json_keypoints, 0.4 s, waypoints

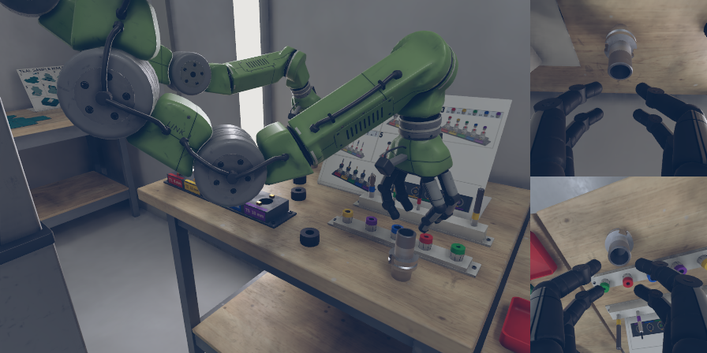R 405 -425 126, 14 -4 -99, 26 97 0, 40, tips 18 -28 146, 18 28 147, -18 27 147, -18 -27 146. L 781 33 131, 53 0 -85, 0 100 0, 39, tips 19 27 147, 18 -27 146, -18 -27 146, -18 27 146. Base. Camera -162 -595 425, 68 63 -38, 66 -75 -4
{"right": {"points": [388.9, -420.9, 244.4, 397.6, -454.2, 125.6, 412.8, -396.7, 125.5], "thumb": [18.5, -27.8, 146.4], "index": [18.4, 27.7, 147.0], "middle": [-18.4, 27.4, 146.8], "ring": [-18.4, -27.2, 146.4]}, "left": {"points": [717.2, 32.9, 232.9, 780.8, 62.2, 131.1, 780.8, 3.5, 131.1], "thumb": [18.5, 27.5, 146.7], "index": [18.4, -27.3, 146.4], "middle": [-18.4, -27.1, 146.1], "ring": [-18.4, 27.1, 146.1]}, "base": [0.0, 0.0, 0.000]}

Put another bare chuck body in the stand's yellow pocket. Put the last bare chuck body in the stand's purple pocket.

{"right": {"points": [389.9, -420.5, 219.3, 398.2, -454.0, 100.5, 414.0, -396.3, 100.4], "thumb": [18.5, -28.1, 146.4], "index": [18.4, 27.9, 147.0], "middle": [-18.4, 27.2, 146.5], "ring": [-18.4, -26.9, 146.2]}, "left": {"points": [713.3, 30.8, 207.5, 775.9, 62.3, 105.7, 777.8, 3.3, 105.7], "index": [18.4, -27.5, 147.2], "middle": [-18.4, -27.1, 146.2], "ring": [-18.4, 27.1, 146.2]}}
